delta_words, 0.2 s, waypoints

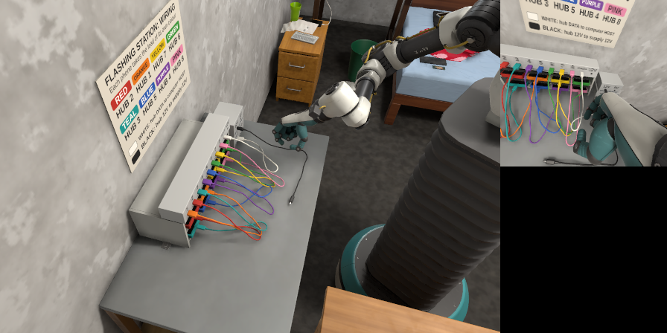R 110 799 755, -20 92 -34, -80 5 60, 10, tips 18 29 106, 17 65 108, 6 43 75, -10 40 66, -21 39 60. Base. Camera 1768, 0 76 65, 100 0 0

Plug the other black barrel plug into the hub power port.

R right 44 down 55 near 23 tipnear 1 ccw 10 tipleft 3 close 1t500500500i500500500m500500500r500500500l501500499 B501500500
